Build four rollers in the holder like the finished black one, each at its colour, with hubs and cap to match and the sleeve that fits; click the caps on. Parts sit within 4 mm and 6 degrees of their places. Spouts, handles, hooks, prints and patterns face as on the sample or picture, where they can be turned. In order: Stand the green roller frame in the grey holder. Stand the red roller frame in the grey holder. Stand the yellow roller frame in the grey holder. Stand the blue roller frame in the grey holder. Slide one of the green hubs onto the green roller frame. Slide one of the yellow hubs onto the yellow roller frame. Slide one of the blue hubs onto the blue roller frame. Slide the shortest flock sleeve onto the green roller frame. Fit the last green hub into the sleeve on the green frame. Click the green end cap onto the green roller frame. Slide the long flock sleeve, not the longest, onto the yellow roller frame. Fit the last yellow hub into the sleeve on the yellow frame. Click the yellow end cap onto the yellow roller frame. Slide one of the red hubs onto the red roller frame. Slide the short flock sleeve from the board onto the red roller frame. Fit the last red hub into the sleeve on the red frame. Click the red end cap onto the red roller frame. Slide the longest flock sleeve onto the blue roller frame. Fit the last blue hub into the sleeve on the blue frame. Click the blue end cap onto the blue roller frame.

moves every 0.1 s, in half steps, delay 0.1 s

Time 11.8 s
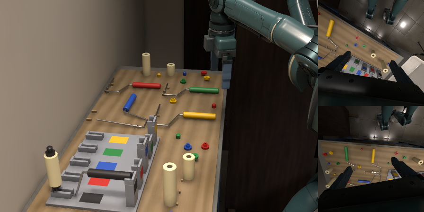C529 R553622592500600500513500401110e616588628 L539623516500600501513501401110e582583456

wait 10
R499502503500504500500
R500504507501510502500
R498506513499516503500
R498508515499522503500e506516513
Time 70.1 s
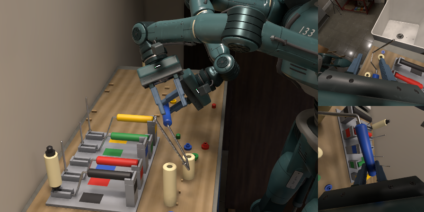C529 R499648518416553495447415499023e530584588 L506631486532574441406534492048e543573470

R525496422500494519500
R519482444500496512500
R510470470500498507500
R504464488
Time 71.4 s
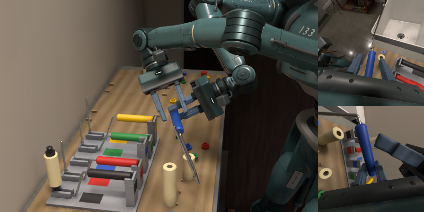C529 R503642502410542492458409497023e533584569 L507636484533574441406534491048e543575468

L510530496
L504516500
hold
hold
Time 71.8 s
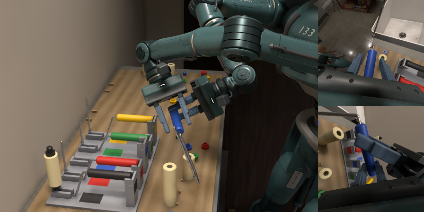C529 R503642502410542492458409497023e533584569 L509643483533574441406534491048e542577466

L501500502500500500460
L501500502500500500460
L500500500500500500460
L500500500500500500466
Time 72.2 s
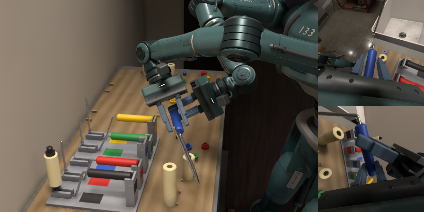C529 R503642502410542492458409497023e533584569 L509643483533574441406534491029e542577466

hold
hold
R500500500500500500525
hold
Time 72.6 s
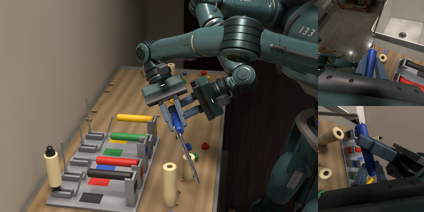C529 R503642502410542492458409497023e533584569 L509643483533574441406534490023e542578466

hold
hold
hold
hold
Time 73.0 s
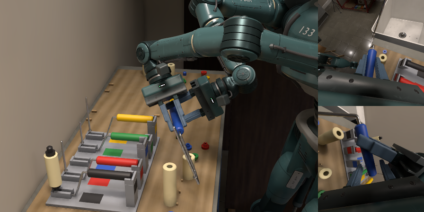C529 R503642502410542492458409497048e533584569 L509643483533574441406534491023e542578466

R503498501
R517492501
R533484503
R545478508500502500500 L502498499
R546476514497504499500 L500496500
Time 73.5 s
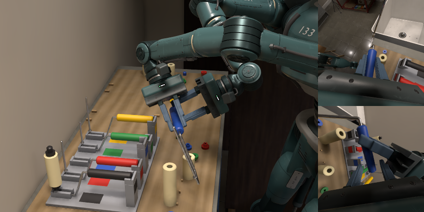C529 R508640502410542492458409497048e533583568 L509643483533574441406534491023e542578466

R528482527492508495500e505476509 L500480500
R506490544486512492500e502470527 L497464502500502500500
R492494559480518491500e494480551 L491460505503508501500
R485496568477522489500e489496566 L484468508503516501500
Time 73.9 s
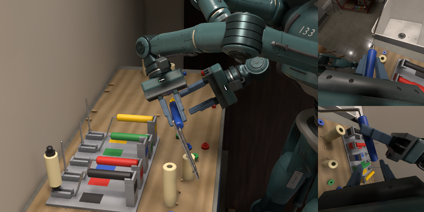C529 R513637509411545495455411507048e534579571 L509638483532574441406534492023e543575466

R483496571476524487500 L474480511504524502500
R482496574476524487500 L467488515507532503500
R483496576477522489500 L464490517507536503500
R484496573477522489500 L464490517507536503500
